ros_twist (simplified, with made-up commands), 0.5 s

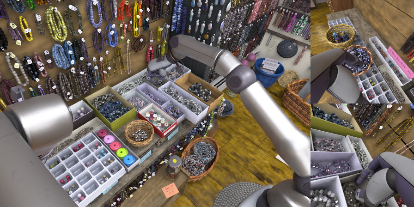R 733 -251 41, 7 -1 -100, 76 65 4, 0, tips 17 38 136, 24 64 138, 6 36 98, -11 31 88. L 558 339 256, 42 -36 -83, -12 -93 34, 106, tips 17 12 136, 28 -115 137, 5 -116 138, -18 -116 134. Camera 186 335 725, 47 -51 -72, -70 -71 5

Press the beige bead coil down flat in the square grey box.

right_twist: {linear: {x: 0.000, y: -0.001, z: -0.029}, angular: {x: 0.00, y: 0.00, z: 0.00}}
right_gripper: {position: 0.004}
right_thumb: {thumb_x: -0.001, thumb_y: -0.003, thumb_z: 0.002}
right_index: {index_x: 0.000, index_y: 0.004, index_z: 0.001}
right_middle: {middle_x: 0.000, middle_y: 0.000, middle_z: 0.000}
right_ring: {ring_x: 0.000, ring_y: 0.000, ring_z: 0.000}
left_twist: {linear: {x: 0.000, y: 0.000, z: 0.000}, angular: {x: 0.00, y: 0.00, z: 0.00}}
left_gripper: {position: 0.106}
left_thumb: {thumb_x: 0.000, thumb_y: 0.000, thumb_z: 0.000}
left_index: {index_x: 0.000, index_y: 0.000, index_z: 0.000}
left_middle: {middle_x: 0.000, middle_y: 0.000, middle_z: 0.000}
left_ring: {ring_x: 0.000, ring_y: 0.000, ring_z: 0.000}
